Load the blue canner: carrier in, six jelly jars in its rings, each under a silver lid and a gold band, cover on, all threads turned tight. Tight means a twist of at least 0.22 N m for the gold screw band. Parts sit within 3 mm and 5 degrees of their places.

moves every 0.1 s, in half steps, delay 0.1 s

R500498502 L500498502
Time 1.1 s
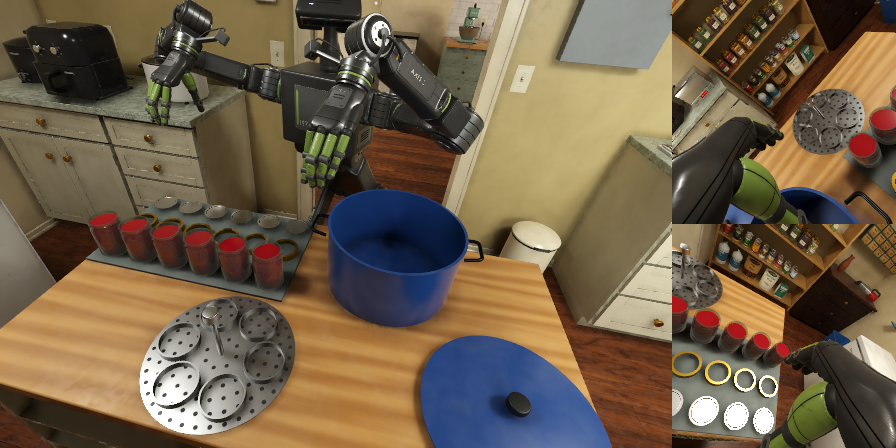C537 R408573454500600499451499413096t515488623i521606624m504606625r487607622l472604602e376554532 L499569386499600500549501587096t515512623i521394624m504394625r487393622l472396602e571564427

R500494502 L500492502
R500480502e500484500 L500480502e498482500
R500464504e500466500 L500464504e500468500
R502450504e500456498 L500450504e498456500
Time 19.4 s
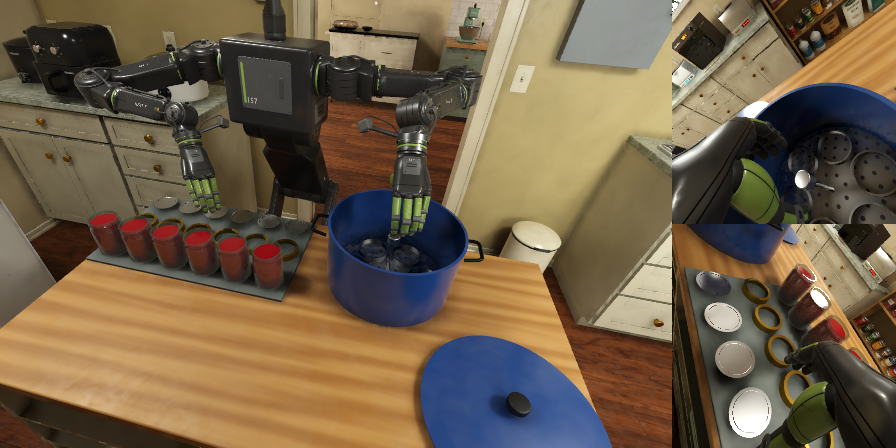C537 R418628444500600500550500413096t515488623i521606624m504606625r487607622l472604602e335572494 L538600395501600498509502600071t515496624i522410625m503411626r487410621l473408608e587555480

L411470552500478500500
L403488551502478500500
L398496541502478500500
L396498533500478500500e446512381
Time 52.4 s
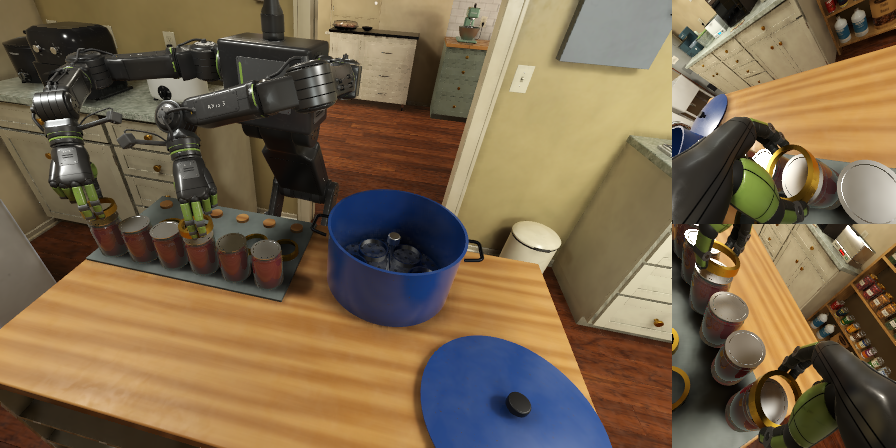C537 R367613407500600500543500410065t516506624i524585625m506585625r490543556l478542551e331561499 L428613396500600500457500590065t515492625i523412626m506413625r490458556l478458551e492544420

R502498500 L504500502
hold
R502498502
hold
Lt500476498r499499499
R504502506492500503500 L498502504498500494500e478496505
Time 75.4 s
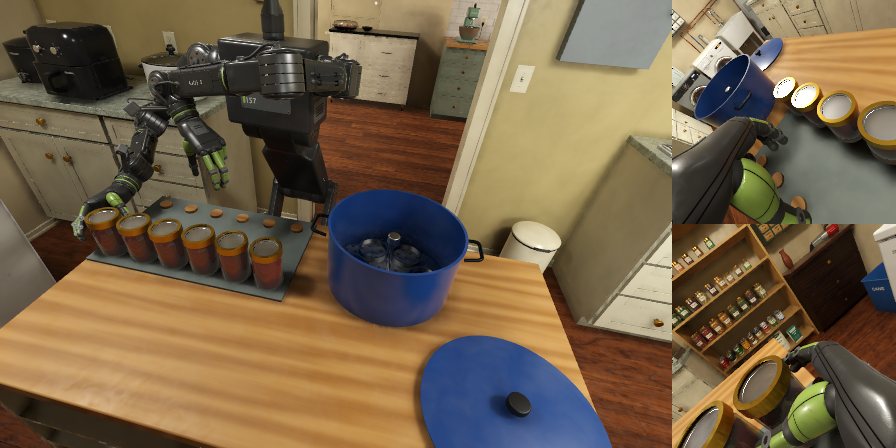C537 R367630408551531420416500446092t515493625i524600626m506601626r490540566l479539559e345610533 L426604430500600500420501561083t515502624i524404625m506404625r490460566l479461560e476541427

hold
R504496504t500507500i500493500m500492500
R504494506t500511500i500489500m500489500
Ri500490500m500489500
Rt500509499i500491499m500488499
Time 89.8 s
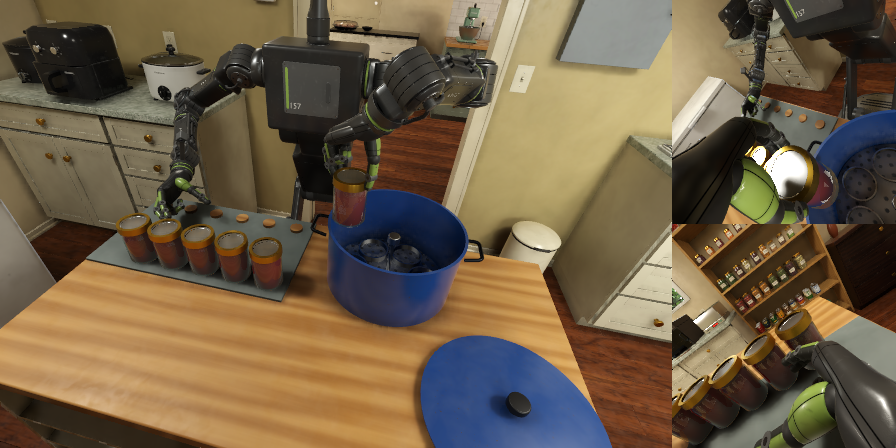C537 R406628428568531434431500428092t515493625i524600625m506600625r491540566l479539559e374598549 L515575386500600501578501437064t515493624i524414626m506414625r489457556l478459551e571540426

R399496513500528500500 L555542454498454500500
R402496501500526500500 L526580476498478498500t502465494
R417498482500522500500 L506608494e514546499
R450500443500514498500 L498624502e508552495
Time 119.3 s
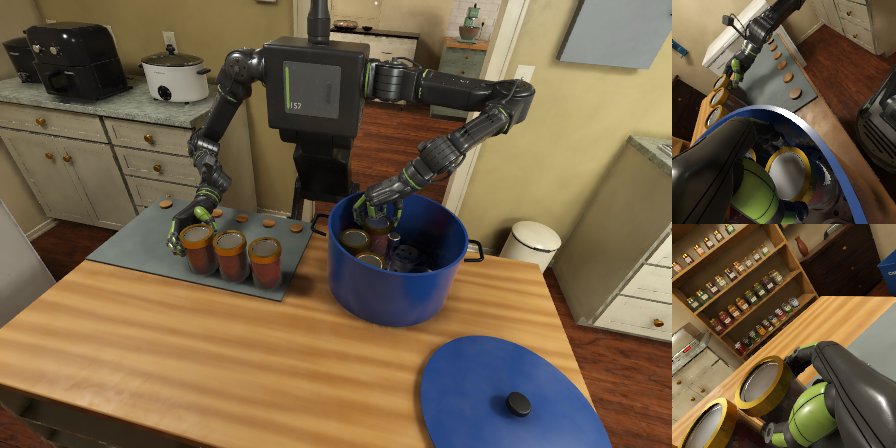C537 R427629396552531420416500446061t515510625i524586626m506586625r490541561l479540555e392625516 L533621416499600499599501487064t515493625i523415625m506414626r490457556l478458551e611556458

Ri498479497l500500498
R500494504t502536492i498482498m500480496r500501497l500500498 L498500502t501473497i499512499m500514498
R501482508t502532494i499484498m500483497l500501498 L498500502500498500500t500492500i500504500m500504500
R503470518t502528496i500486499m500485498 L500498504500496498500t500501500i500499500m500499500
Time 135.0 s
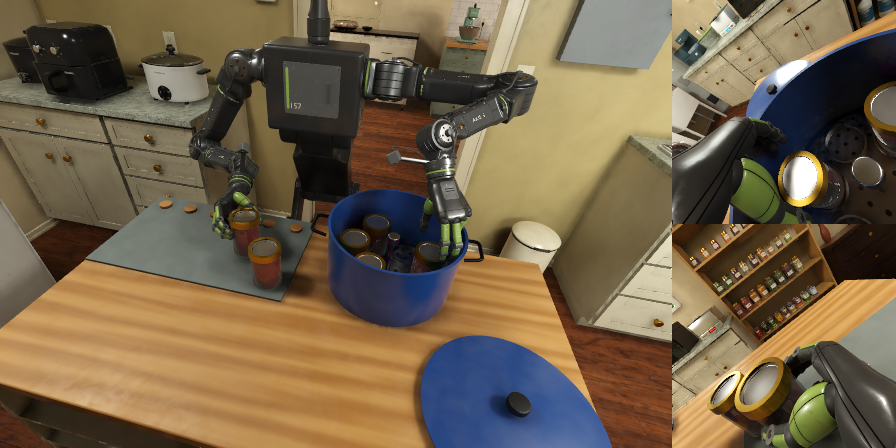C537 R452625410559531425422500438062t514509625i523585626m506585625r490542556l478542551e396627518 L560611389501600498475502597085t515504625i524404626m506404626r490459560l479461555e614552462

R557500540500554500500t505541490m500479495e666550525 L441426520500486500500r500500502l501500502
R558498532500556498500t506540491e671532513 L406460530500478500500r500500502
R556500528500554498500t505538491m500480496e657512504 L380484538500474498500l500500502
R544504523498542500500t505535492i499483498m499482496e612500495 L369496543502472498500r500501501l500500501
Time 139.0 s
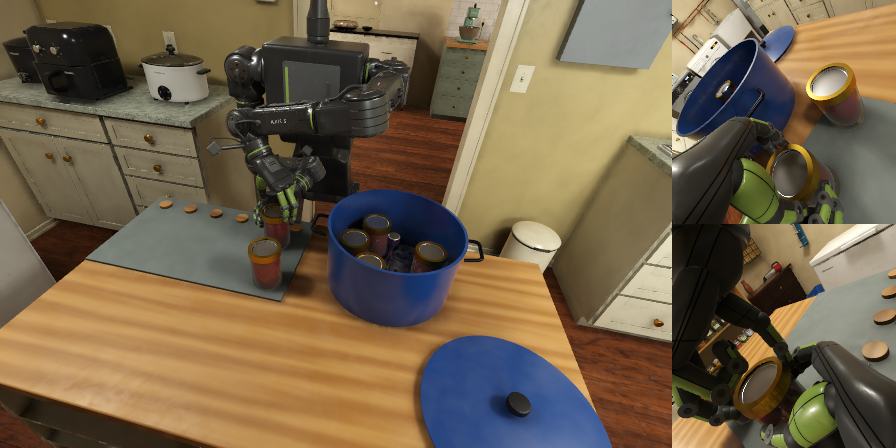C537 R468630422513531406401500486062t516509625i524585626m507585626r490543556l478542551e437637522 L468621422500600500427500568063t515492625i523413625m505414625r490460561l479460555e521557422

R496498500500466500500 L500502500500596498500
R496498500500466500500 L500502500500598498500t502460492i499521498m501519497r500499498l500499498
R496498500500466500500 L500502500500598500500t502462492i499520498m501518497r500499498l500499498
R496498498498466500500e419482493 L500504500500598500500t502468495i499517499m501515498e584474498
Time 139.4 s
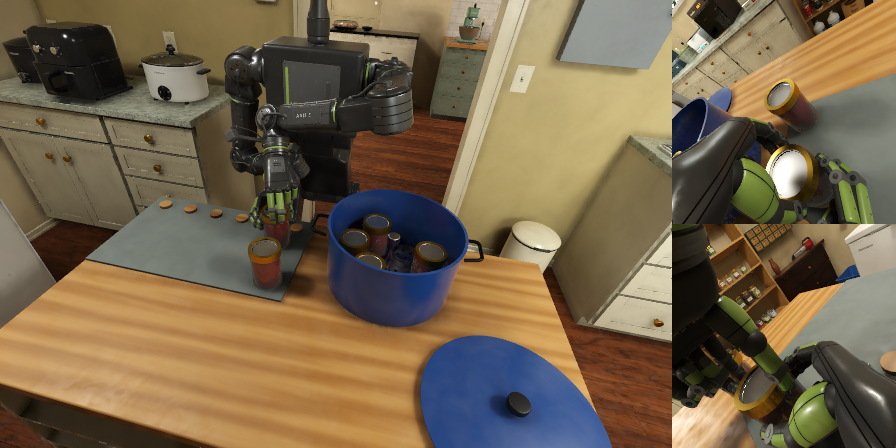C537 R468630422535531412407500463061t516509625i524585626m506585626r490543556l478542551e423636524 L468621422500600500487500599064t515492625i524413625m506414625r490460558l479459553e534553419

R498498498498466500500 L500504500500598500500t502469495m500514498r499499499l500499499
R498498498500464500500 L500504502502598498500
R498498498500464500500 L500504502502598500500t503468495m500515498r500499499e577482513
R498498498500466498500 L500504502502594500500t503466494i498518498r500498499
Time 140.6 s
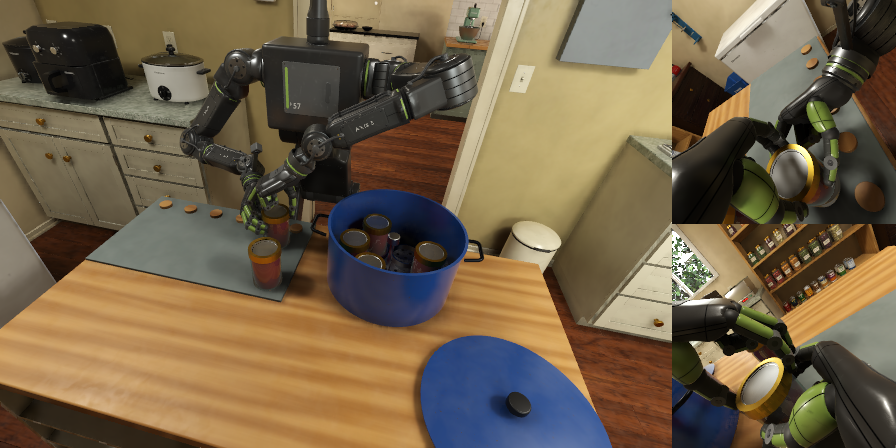C537 R467630421579531447444501417062t515509624i524585626m506585626r490543556l478542551e386620517 L468621422500600499600500497064t515493624i524414625m506415625r490457556l478458551e561542423

R502498496500476500500 L502504504504572498500t502464494i499518499e491602493
R500498494500472500500 L502504504502582498500t502463493m500516497
R498498494498468500500 L500504504502592498500
R498498494498466500500 L500504504502598498500i498519498e419524489
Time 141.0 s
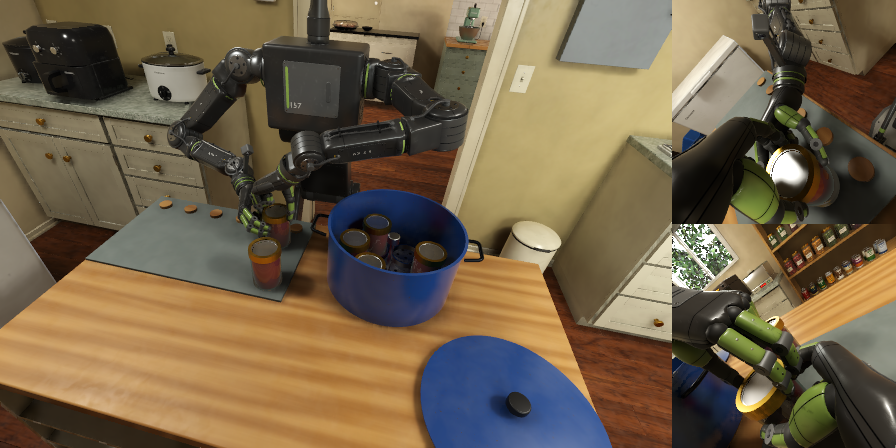C537 R467630421587531461459501409061t515509625i524585626m506585625r490543556l478542551e379613512 L468621421500600499585500448064t515493625i524414625m506415625r490457556l478458551e560562421

R498498494500466500500 L500504504502598498500
R498498494500466500500 L500502502500598498500e404504496
R500498494498466500500 L502502502500598498500t501465494i498518499m500515498e400494501
R500498494498464500500 L502502502500598498500e404482506
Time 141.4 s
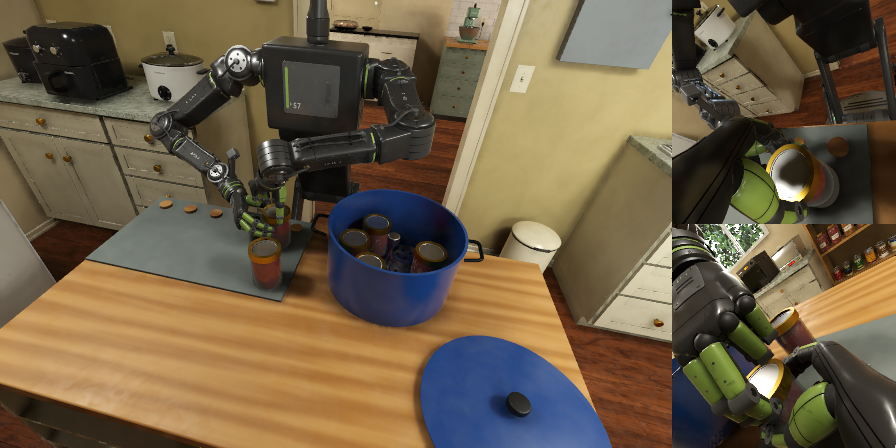C537 R467630421594530484483501402061t515509625i524585626m506585625r490543556l478542551e372603503 L468621422499600500530500405064t515493624i524414625m506415625r490457556l478458551e543565419

R500498494500464502500 L502502502500598498500t501467494
R500498494500466502500 L502500500500598498500
R502498496498468500500 L502500500500594498500
R502498498498472500500 L504500502500578498500t502466494
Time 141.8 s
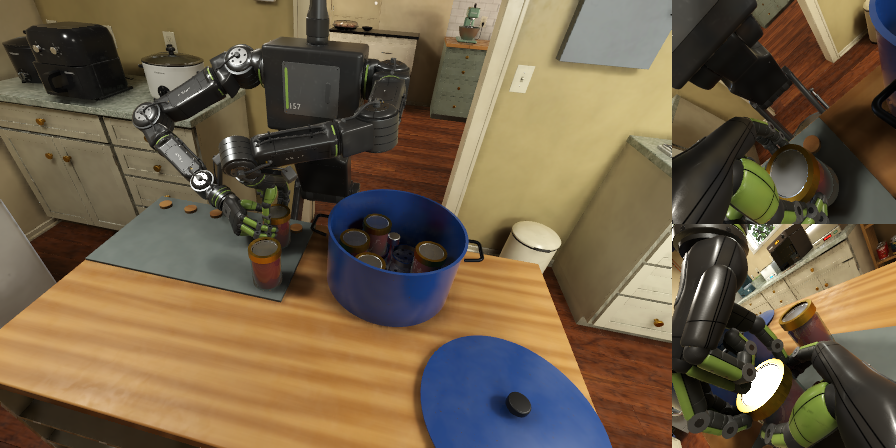C537 R466630420595530508508500400061t515509625i524585626m506585625r490543556l478542551e369593491 L468622422499600501460501408064t515492624i523413625m506414625r490457556l478458551e525563421

R502498500500480502500t501534493i499484498m499483497 L504500502498558498500
R502498502500488502500 L504498500498532498500
R502498504 L506498500t497465493
Lt493465493
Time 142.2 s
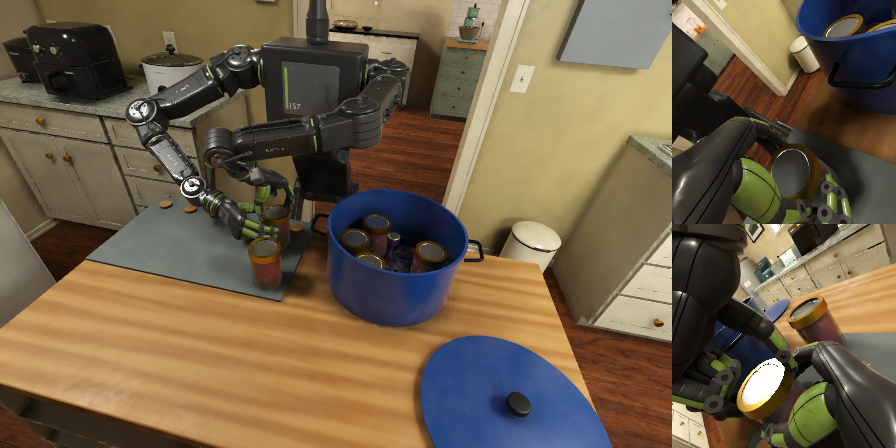C537 R466630419593531520521500402061t516510625i524586625m506586625r490543556l478542551e370589485 L468622422500600501426501433063t520492625i522413625m505415625r490457556l478458551e518562423

Rt499530494m500483497
R502500504t499522497i500488499m500487498 Lt492466494
Rt500508500i500496500m500496500
R502498504t500499500i500501500m500501500 Lt492467494i501519499m502514498
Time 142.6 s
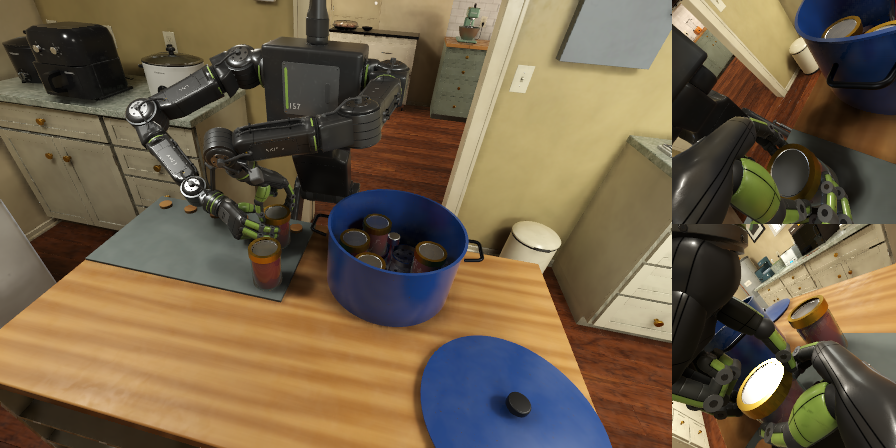C537 R466630419593531520521500402062t516510625i524586625m505586625r490543556l478542551e370589485 L468622422500600501426501433063t519492625i522413625m504415625r490457556l478458551e518562423

R504496504t500497499i500503500m500503500
R506496504500498500500t500495499i500505500m500505500
R502496504500502500500t500482499i500516500m500517500r500500503l500500503 L502486502t501467494m501517497
R496498506500508500500t499485500i500512500m501514500r500499504l500499503 L504470502500498502500
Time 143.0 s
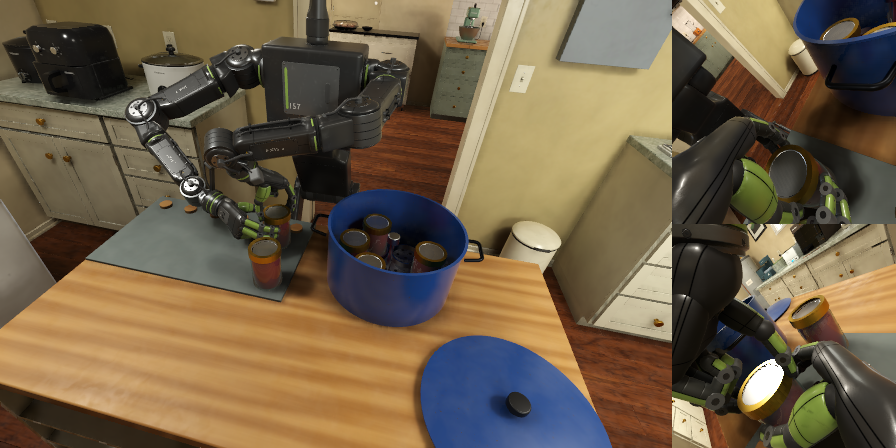C537 R466629420593531521522500403068t516506624i524590625m505589625r490543556l478542551e370588485 L469622421501600500425501434063t509492624i525414626m507413626r490457556l478458551e518562423

R491498509500518500500t499491500i500505500m501506500r500498507l501498506 L510442499500480502500t506466494i498518498m500518496e520470493
R487498511500526500500t499499500i500498500 L518420497498456500500e533452490
R483498513500534500500t500501500r499500503l500500503 L528404494498430500500t507466494i497518498e557446486
R481498515500538500500t500501500r500500502l500500502 L535400490500410502500t507467495i497517498m499517497e585452486
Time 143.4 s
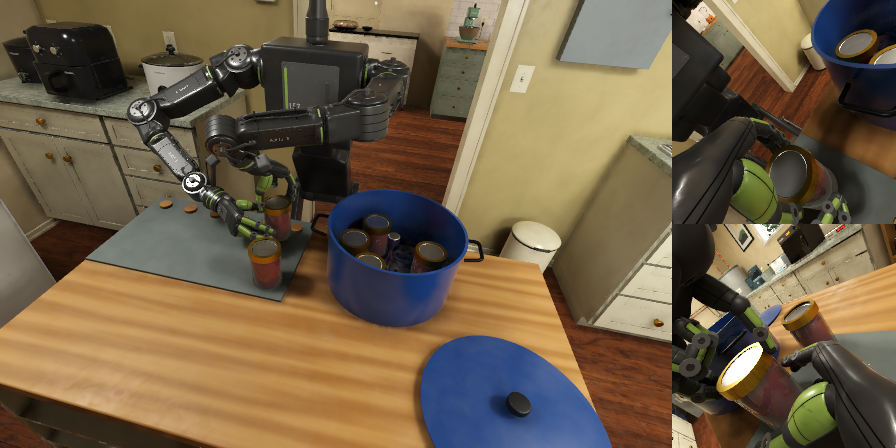C537 R464629420595531510510500401093t515492624i523599626m506601625r490541563l479540557e368590492 L470612421501600500436500423063t510492624i525414626m508413626r490457556l478458551e522556422

R479498513500540500500i500504498r500500502 L539398487500400502500e598458489
R478498507500542500500 L541400487500398502500e608454499
R480498495500540500500l500499501 L549406489500398500500e617456508
R481496483500536500500 L559414488500396500500e630458521
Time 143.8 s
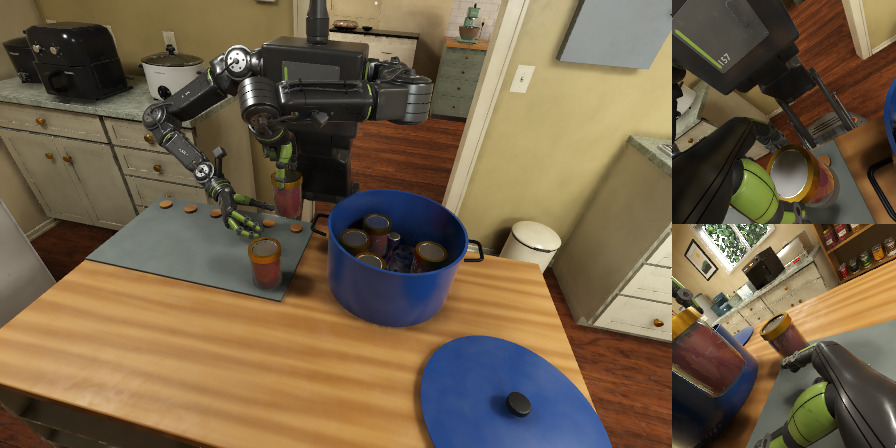C537 R459629421593531482481500402091t515493624i523597627m506600626r490541565l479539559e369601509 L478591418500600500501500400064t513493624i524414625m507414626r490457556l478458551e543546420

R486494469500530500500i501505498 L575432487500396502500e645468536
R489494459500526500500 L589450488500398502500e652478554
R493494454498522500500 L600470491502398500500t505466494m499515497e649490570
R493494454500520500500 L604486493502398500500e642498587
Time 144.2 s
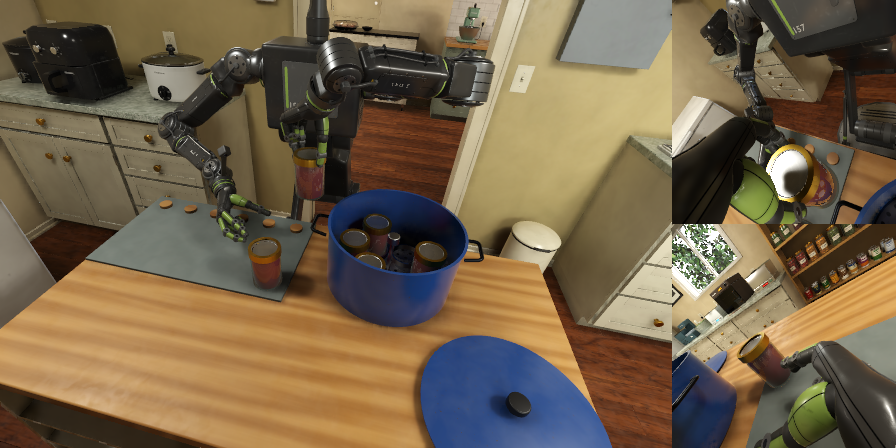C537 R455628414587531461459501409091t515493624i524597627m506600626r490541565l478539560e375609513 L493577415500600499570500429064t513493624i524414625m507414626r490457556l478458551e574539427

R493494454500520500500 L606494495500398500500e629506598
R495494454500520500500 L604494495500398500500e613514605
R501496454500518500500 L602494493500398500500e593520604
R509498451500516500500 L602496493502398500500e575526599
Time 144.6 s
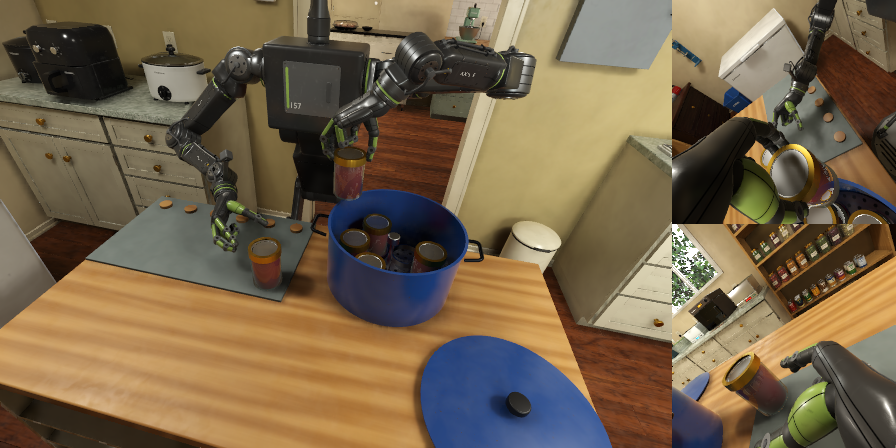C537 R453628404580531449446501416091t515493624i524597627m506600626r490541565l478539560e381615508 L515576413500600500600500497064t516493624i524413625m506414625r490457556l478458551e602540448

R523502454500510500500 L602494493502398500500
R533504460500506500500e541520457 L600496495500398498500
R538506465e539518459 L598496495500398498500t501467495
R538506469e540516465 L590498496502398498500
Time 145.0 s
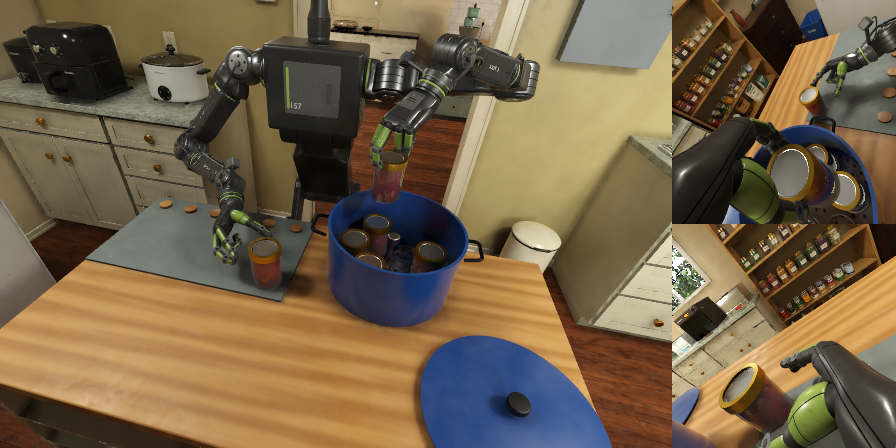C537 R458628393576531443439501420091t515493624i524597627m506600626r490541565l478539560e389620500 L537576411499600500575501566064t516493624i524413625m506414625r490457556l478458551e616547468

R533504478e532512472 L572512495502396498500
R523502482e525508478 L550530497500396498500
R513500489e517504485 L526554498500398496500
R510498493e513502489 L506570498502400496500t502465494i498518499
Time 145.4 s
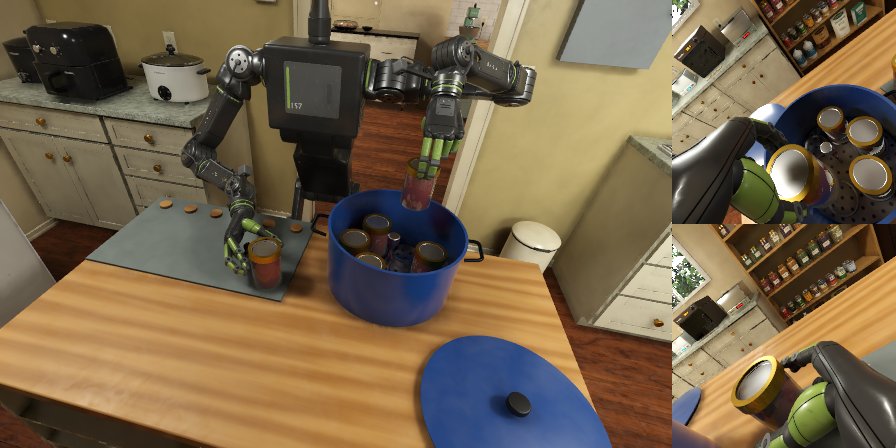C537 R465630387576531442439501421091t515493624i524597627m506600626r490541565l478539560e396623494 L553580410499600500508500600064t515493624i524414625m506414625r490457556l478458551e618551474

R504498498e508502493 L498586500502400496500t503462493i498520498m500517497
Re504502496 L498594502500402496500
L498592504498416496500t502464493i498519498m500516497e444486412
L498582504498438498500e451500431
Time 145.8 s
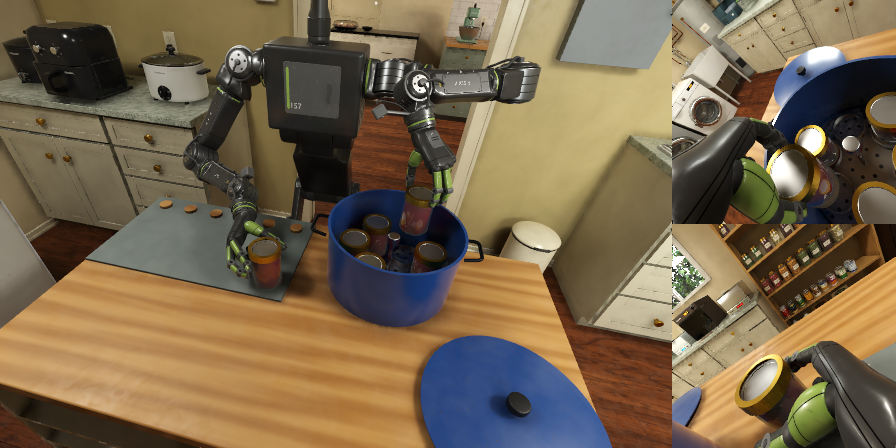C537 R467630386575531442439501421091t515493624i524597627m506600626r490541565l478539560e398623492 L554598409499600500440499580064t515492625i523413625m506414625r490457556l478458551e610545458

L500560504500466498500e469508458
L500536504500488500500
L498514504t502466494
L498500504500500500500
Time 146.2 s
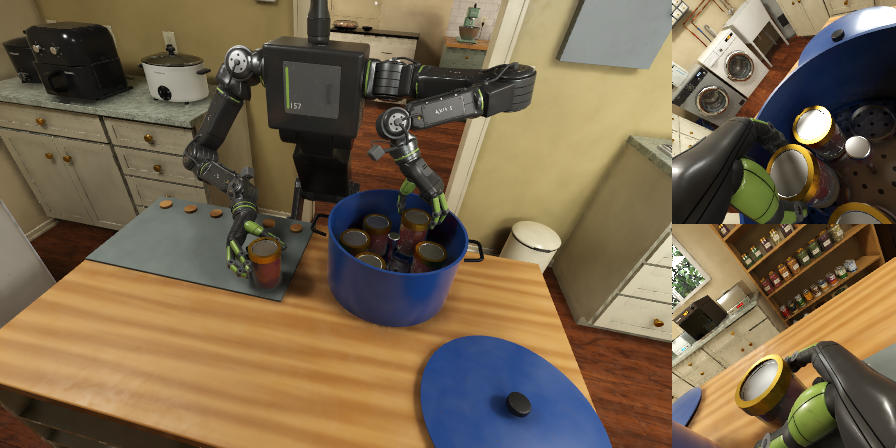C537 R467630386575531442439501421091t515493624i524597627m506600626r490541565l478539560e398623492 L554613409500600500419500559064t515492624i523413625m506414625r490457556l478458551e604546448

hold
hold
hold
hold
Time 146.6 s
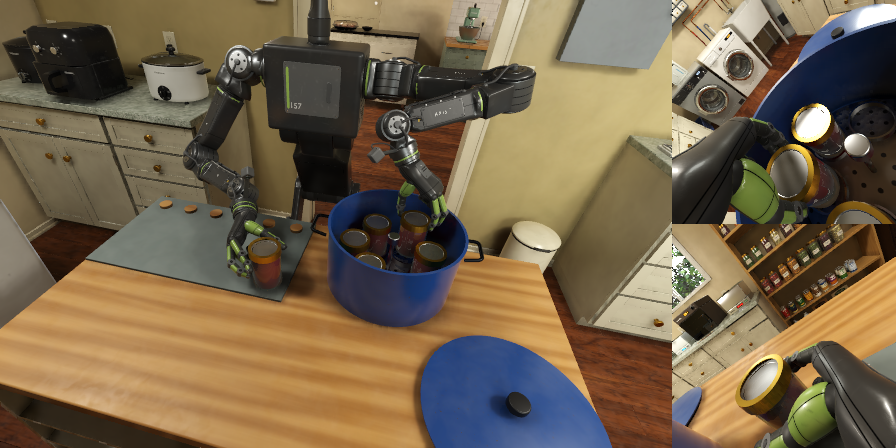C537 R467630386576531442439501421091t515493624i524597627m506600626r490541565l478539560e398623492 L554613410500600500419500559064t515492624i523413625m506414625r490457556l478458551e604547448

L496494502
hold
hold
hold
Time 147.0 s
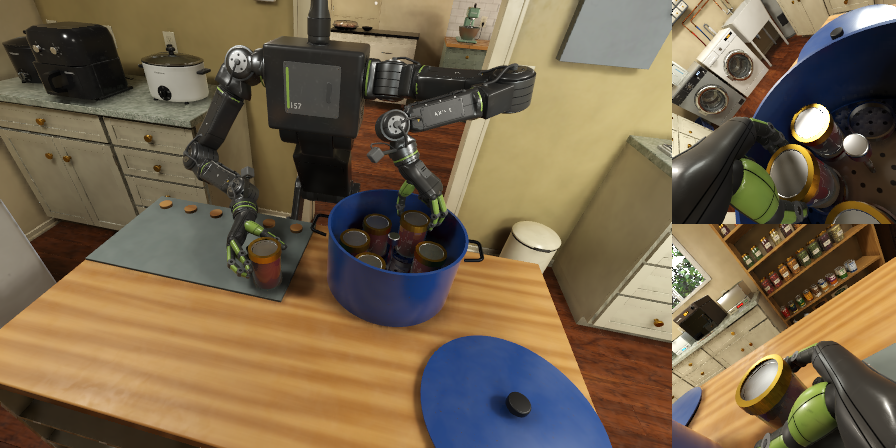C537 R467629386575531442439501421091t515493624i524597627m506600626r490541565l478539560e398623492 L554613410500600500419500559064t515492624i523413625m506414625r490457556l478458551e603546448

R498496500498498500500t500512501i500496499m500490500 L498504506
R496496500498496500500t500513501i500495499m500489500 L497514510
R496498502500500500500t500511500i500494499m500489500 L497518508
Rt500508499i500493499m500488500 L498516506
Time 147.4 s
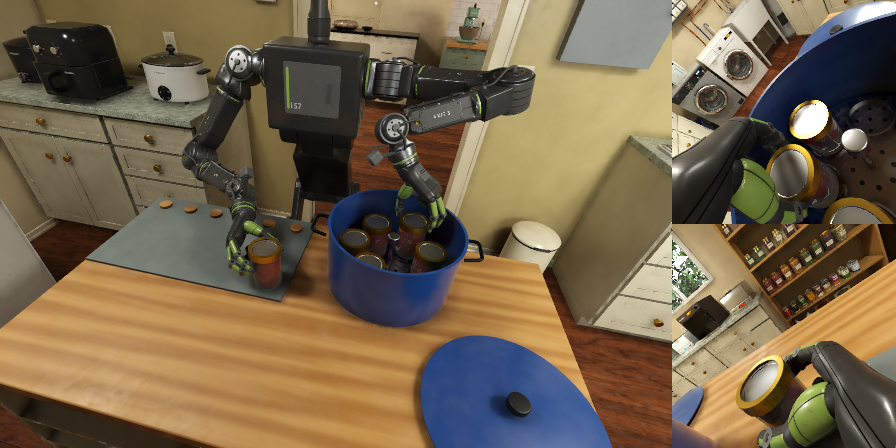C537 R466629386576531443440500420073t515504625i524593626m506591626r490541565l478539560e397623492 L554616410500600500419500559064t515493624i523413625m506414625r490457556l478458551e603547447

R498498502500502500500t500508499i500491499m500495499 L500514502
Rt500499500i500490500m500501500 L498512502
Rt500514500i500498501m500493499r500500499l501501499 L498510502
Rt502530496i499491500m500485497r500500497l501501497 L498506502
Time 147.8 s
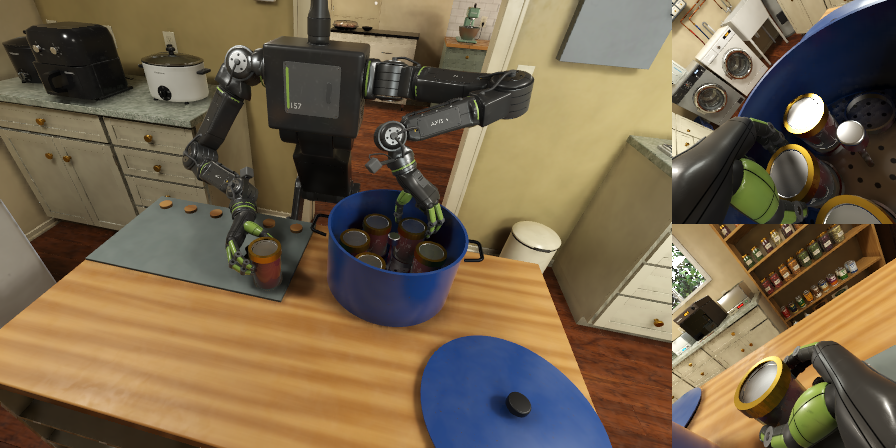C537 R466629386575531442439500421065t515507624i524586626m506587625r490541565l478539560e397623492 L554620411500600500419500559064t515492624i523413625m506414625r490457556l478458551e603549447

Rt503543490i498483499m499479495
Rt503541490i499482498r500500497l501500497 L498498504
Rt503542489i499480498m499477495r500500497
R498498502l500500498
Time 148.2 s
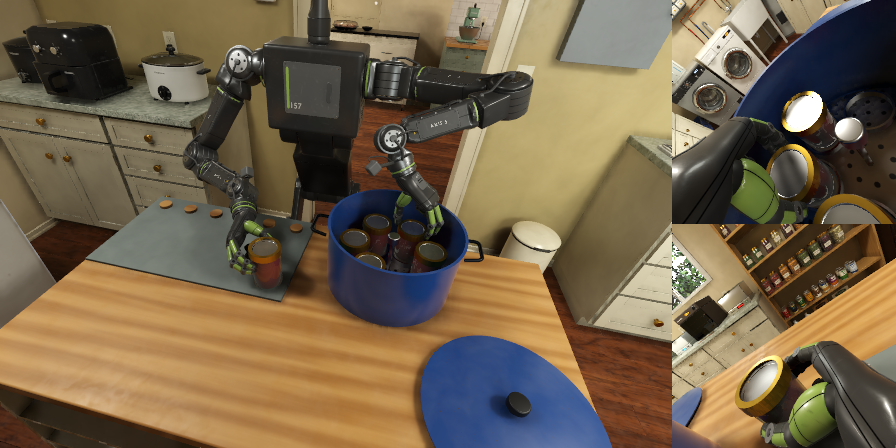C537 R466629386576531442439500421061t515510625i523586626m506586625r490541562l479539556e397623492 L554621411500600500419500558064t515493624i523413625m506414625r490457556l478458551e603550446

R498496502t503541489r500500497l500500498 L498496502t500474496i499514499m501512498
R498486502500502500500t503538490i499482498m500479495l500500498 L498496502500496500500t500491500i500505500m500504500
R500476506500504500500t502535492i499484498m500480496r500501497l500501498 Lt500501500i500499500m500499500
R504470524498514500500t503531494i499486499m500482497l500501498 L498494502500496500500t501503500i500497500m500497500
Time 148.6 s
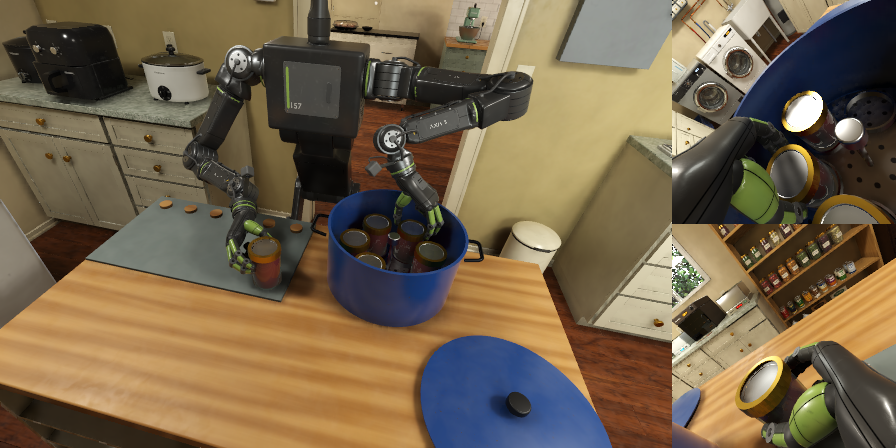C537 R466628386575531441438500421061t514510624i523586626m506586625r490540559l479540553e397623492 L554621411500600500418500557066t514494624i524413625m506414626r490457556l478458551e602550446

R505478544500526500500t504528495i499488499m500484497e534530530 L498488504t501504500i500495500m500495500
R508486562500536498500t504526496i500489499m500485497r499501499l500501499e555542546 L498474504t501510500i500489500m500489500r500502504l501502503
R509490570498542498500t504524497i500490500l500501499e576546557 L498456504t500508500i500494500m500493500r500501503l500501503
R509494572498546500500m500486498r500501499e590544560 L498424504t500503500i500498500r500502506l500502505e507468514
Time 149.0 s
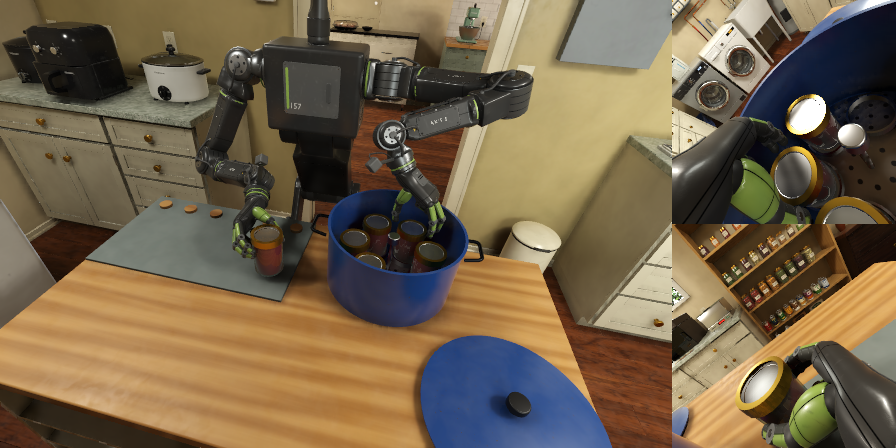C537 R467625395561531427424500436062t514510624i523586625m506586625r490542557l478541552e404628498 L554618411500600500417500556083t515502624i524404626m506405626r490458558l479459553e602549446

R509496572500546500500r500501499e594536556 L496398502t500498500m500501500r500501504l500501503e505458516
R509496572500546500500t504529495i499488499m500484497e594526552 L476398504r500500504e488452499
R509496572498548500500t505536493i499484499m500481496e591516546 L452418503r500500502l501500502e462436478
R509498570498546500500t505539491i499482498m500479495 L418452503500498500500r500500502e425420455
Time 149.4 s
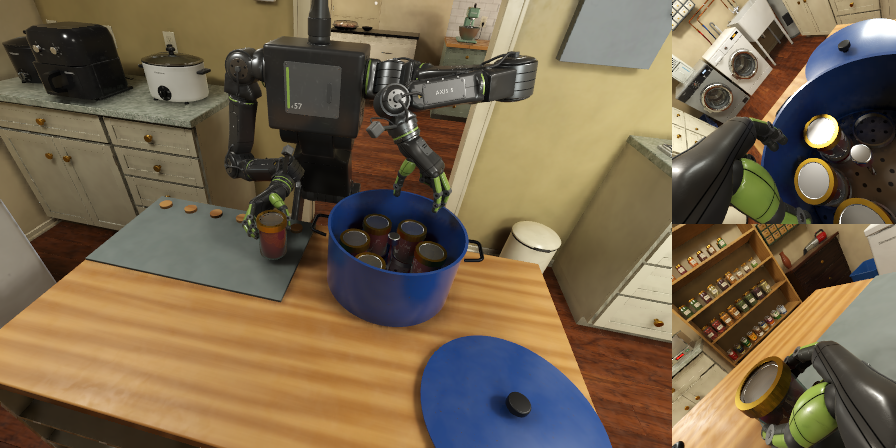C537 R468625409533532411406500465062t514510624i523586625m506586625r490543556l478542551e423636511 L551599411500600500417500556083t515502624i524404625m506405626r490459563l478460556e602541448

R508500564500542500500 L392482503r500500502l500500502e394420441
R507506548500532498500 L378494506500498498500r500500502e374434438
R506514530498520498500t505538492i499483499 L374496506498496500500r500501501l500500501
R503516516498510500500t505535493i499485499m499481496 L370498507
